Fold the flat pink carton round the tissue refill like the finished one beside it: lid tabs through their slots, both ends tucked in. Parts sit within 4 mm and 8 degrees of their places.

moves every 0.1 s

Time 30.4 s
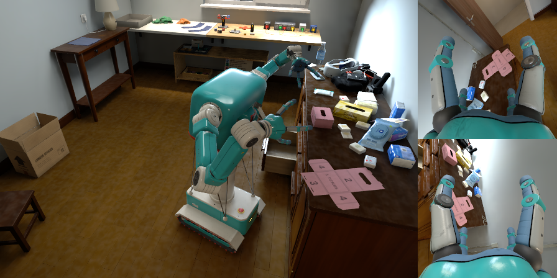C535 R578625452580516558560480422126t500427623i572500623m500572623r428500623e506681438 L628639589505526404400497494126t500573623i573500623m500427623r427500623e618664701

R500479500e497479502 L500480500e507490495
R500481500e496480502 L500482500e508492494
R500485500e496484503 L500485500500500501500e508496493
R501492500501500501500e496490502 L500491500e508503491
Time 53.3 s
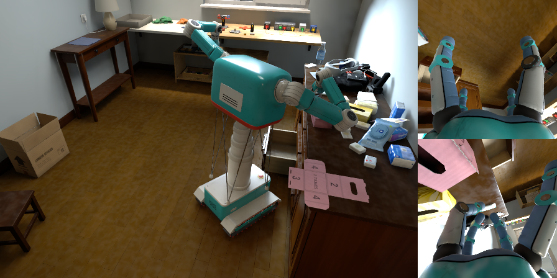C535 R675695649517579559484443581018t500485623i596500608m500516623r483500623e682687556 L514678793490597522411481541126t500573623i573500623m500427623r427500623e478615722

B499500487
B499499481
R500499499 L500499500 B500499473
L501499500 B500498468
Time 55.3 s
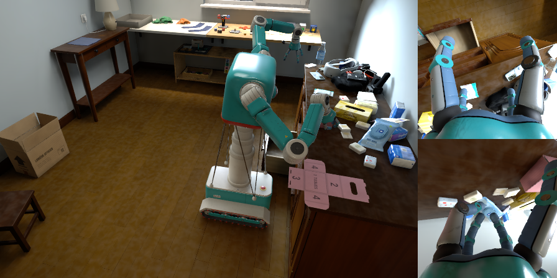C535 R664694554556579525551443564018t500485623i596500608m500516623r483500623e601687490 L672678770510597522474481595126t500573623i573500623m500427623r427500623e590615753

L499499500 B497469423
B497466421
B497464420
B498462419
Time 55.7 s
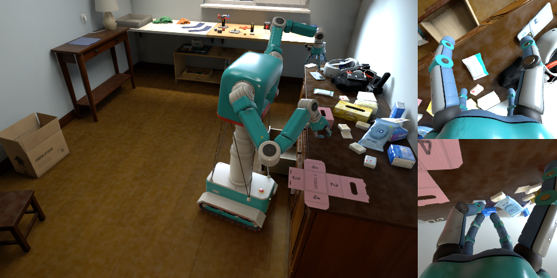C535 R648694534560579512564443551018t500485623i596500608m500516623r483500623e572687486 L705678743515597519497481598126t500573623i573500623m500427623r427500623e622615745

B500459416
B502457417
B504456423
B506454433
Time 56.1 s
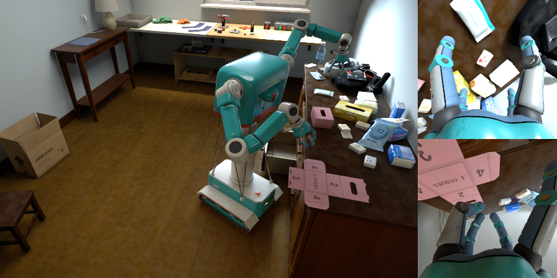C535 R624694516561579495576443532018t500485623i596500608m500516623r483500623e539687490 L735678702520597514523482596126t500573623i573500623m500427623r427500623e655615726

B507452448
B506450455
L499499502 B506448459
B505447463
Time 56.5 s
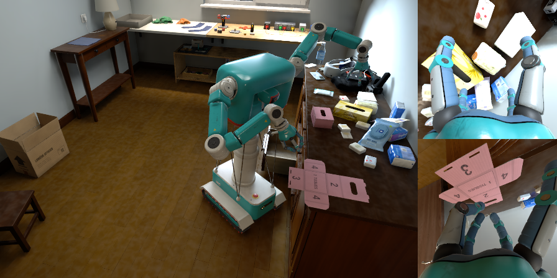C535 R607694506559579483581443517018t500485623i596500608m500516623r483500623e516687497 L750678667522597510541481589126t500573623i573500623m500427623r427500623e678615705

B505445467
B504444471
B504442477
B503441479
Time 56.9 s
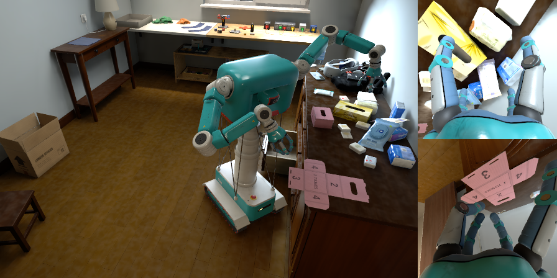C535 R594694501557579476582443507018t500485623i596500608m500516623r483500623e503687504 L756678643523597507552482584126t500573623i573500623m500427623r427500623e690615689

B504441482
R501500498 L500499499 B504442491
B503443498
L500499502 B503443503
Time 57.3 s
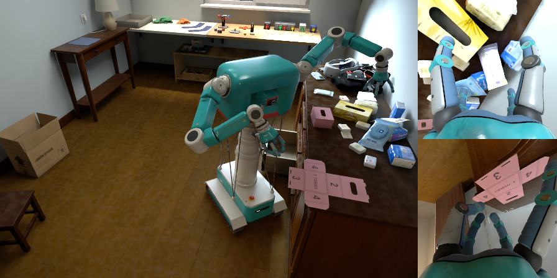C535 R586694498555579472582443501018t500485623i596500608m500516623r483500623e494687509 L758678629524597506558481580126t500573623i573500623m500427623r427500623e696615678

R501499500 B502443510
hold
L499498505
L500499502 B500500506
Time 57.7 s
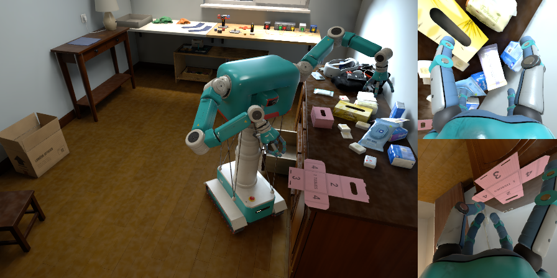C535 R587694497555579473582443502018t500485623i596500608m500516623r483500623e495687507 L758678630523597506557481580126t500573623i573500623m500427623r427500623e695615678

B500499515
R500498501 B499499519
hold
hold
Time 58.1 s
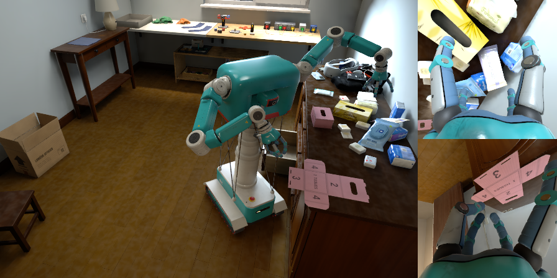C535 R588694497555579473582443502018t500485623i596500608m500516623r483500623e496687506 L757678631523597506556481581126t500573623i573500623m500427623r427500623e694615678

hold
hold
hold
hold
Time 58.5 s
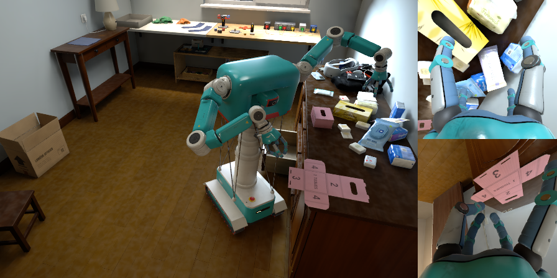C535 R588694496555579474582443503018t500485623i596500608m500516623r483500623e496687505 L757678631523597506556481581126t500573623i573500623m500427623r427500623e694615679

hold
hold
hold
B502501495
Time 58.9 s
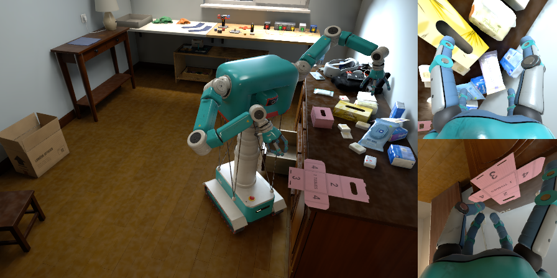C535 R589694499556579474582443504018t500485623i596500608m500516623r483500623e497687505 L756678637523597506554482582126t500573623i573500623m500427623r427500623e692615682

R498500498 L500499495
R497500498500501500500 L501500492500501500500
R498498501 L501499498
R499498502
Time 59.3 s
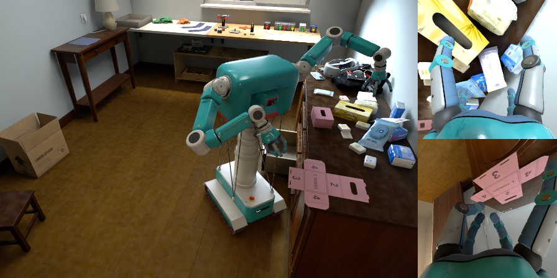C535 R588694497555579473582443503018t500485623i596500608m500516623r483500623e495687506 L757678632523597506556482581126t500573623i573500623m500427623r427500623e694615680

R502499501500499500500 L499498506500499500500
B501501501
R501498501 B500500506
L499499500 B500500510
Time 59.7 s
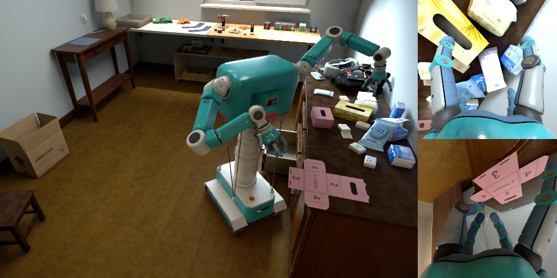C535 R589694497556579474582443503018t500485623i596500608m500516623r483500623e496687506 L757678633523597506555482581126t500573623i573500623m500427623r427500623e693615680

B500501511
L500498502t500508496i503500499m500494497r497500499 B500500498
R498498502 L500498501t500519488
R498499500 L500499497t500524483
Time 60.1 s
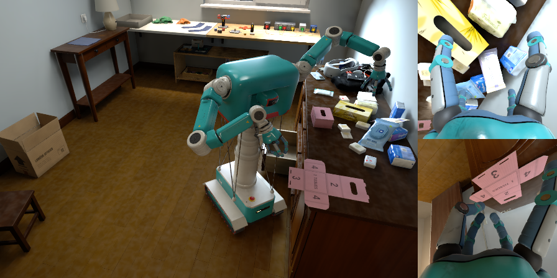C535 R589694497556579474582443504018t500485623i596500608m500516623r483500623e496687505 L757678634523597506555482582126t500586616i575500622m500423621r425500622e693615680

L500499498r499500499
hold
hold
hold
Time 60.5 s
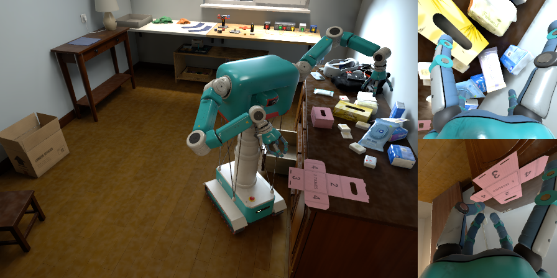C535 R589694497556579474582443504018t500485623i596500608m500516623r483500623e496687505 L757678633523597506555481581126t500598606i575500622m500422620r425500622e693615680

hold
L499499502
R500498501 L499499502
hold
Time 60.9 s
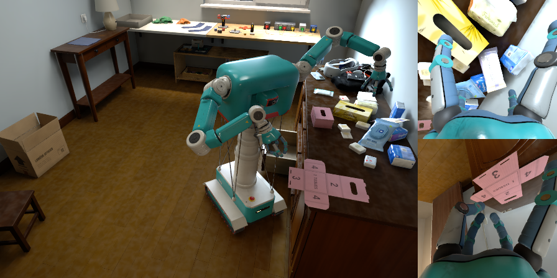C535 R588694497556579474582443503018t500485623i596500608m500516623r483500623e496687505 L757678633523597506555481581126t500598606i575500622m500422620r424500622e693615680

R501499501 L500499502
hold
L502499506500499500500
L509503524500496500500
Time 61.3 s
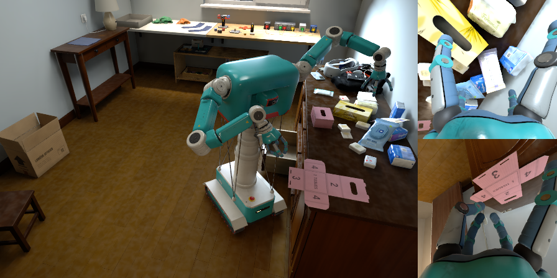C535 R589694497556579474582443503018t500485623i596500608m500516623r483500623e496687505 L758678635523597507554482582126t500598606i575500622m500422620r424500622e693615680

L517507542501493500500
L520508551501491500500
L521508552501491499500
L521508552502492499500
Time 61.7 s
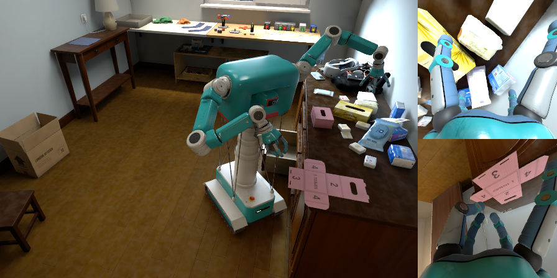C535 R589694497556579474582443503018t500485623i596500608m500516623r483500623e496687505 L766683657522597511543480588126t500598606i575500622m500422620r424500622e691614682

L521509551502492500500
L520511549501491500500
L519512548501491499500
L517514544501493499500
